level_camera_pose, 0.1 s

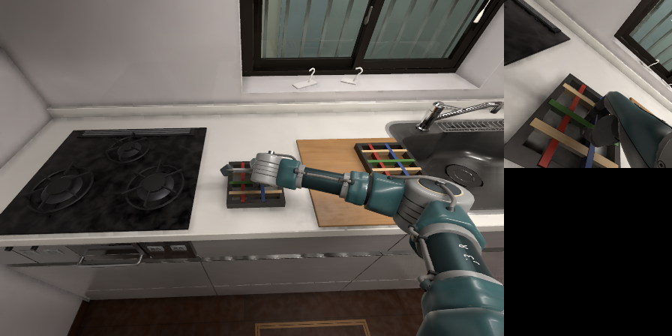R 11 572 459, -4 100 4, -3 -4 100, 0, tips 15 37 124, 16 59 125, 7 45 65, -10 41 58, -22 41 52. Base. Head -2 47. Camera 596, 0 73 68, 100 0 0
R503643365496600504497496600000t500500500i500500500m500500500r500500500l500500500 B500500500 E500500

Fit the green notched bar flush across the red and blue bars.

R503643365496600504497496600002t500499500i500501500 E501500
